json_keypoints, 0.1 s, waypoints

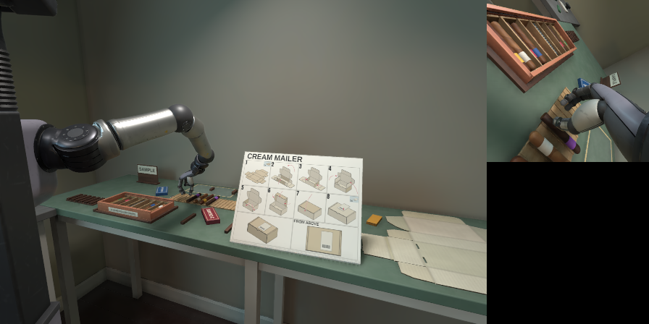R 492 -379 49, 1 0 -100, 50 87 0, 23, tips 13 22 105, 20 57 106, 6 57 106, -9 34 55. Base. Camera -616 -473 411, 97 -14 -20, -14 -99 1
{"arm": {"points": [491.7, -378.9, 168.7, 481.6, -397.2, 48.6, 503.1, -360.1, 48.8], "thumb": [12.8, 21.6, 104.7], "index": [20.1, 57.2, 105.5], "middle": [5.6, 56.9, 105.6], "ring": [-8.5, 33.8, 55.2]}, "base": [0.0, 0.0, 0.000]}

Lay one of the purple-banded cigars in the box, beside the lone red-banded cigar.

{"arm": {"points": [487.5, -389.3, 155.5, 475.8, -407.0, 35.5, 497.4, -370.1, 35.6], "thumb": [13.0, 21.5, 104.6], "index": [20.1, 56.6, 105.4], "middle": [5.6, 57.2, 105.4], "ring": [-8.5, 33.9, 54.3]}, "base": [0.1, 0.5, 0.001]}
